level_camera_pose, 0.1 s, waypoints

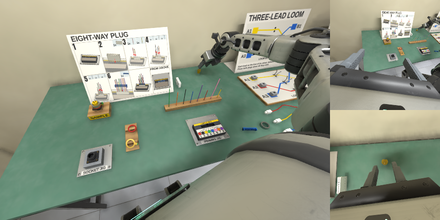R 227 381 656, -22 84 49, 91 0 41, 39. L -373 60 -90, 7 51 86, 99 8 -12, 110. Base. Head -29 50. Camera 447, 0 77 64, 100 0 0
R557595414478584549591500541039 L407515227507551586599508488110 B500500500 E500500

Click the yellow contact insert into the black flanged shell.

R556598415477584549590500543039 E501500
